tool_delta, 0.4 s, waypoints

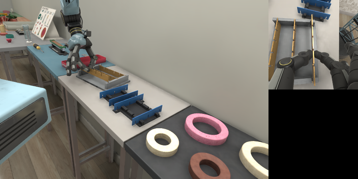R -206 310 802, 41 78 -48, -68 -9 -73, 0, tips 0 -11 175, 30 94 176, 0 9 177, -30 95 176. Camera 1262, 4 46 89, 100 -8 0

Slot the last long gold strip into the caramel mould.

R497499507500500500501t500515493i500500500m500477487r500500500
